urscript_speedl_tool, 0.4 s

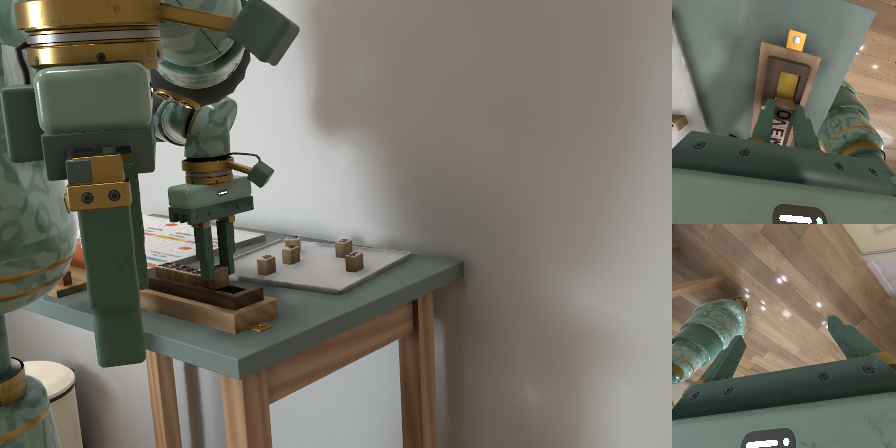R -117 127 414, 0 100 0, 20 0 -98, 110. L -180 300 1100, 0 100 -1, -66 -1 -75, 24. Base. Camera 373, -1 22 98, 100 6 0

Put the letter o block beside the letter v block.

speedl(in_tool([0.000, 0.000, 0.000, 0.00, 0.00, 0.00]), a=5) # right
rq_move(0) # right
speedl(in_tool([-0.004, -0.001, 0.030, 0.00, 0.00, 0.00]), a=5) # left
rq_move(255) # left
set_base([0.000, 0.000, 0.000])
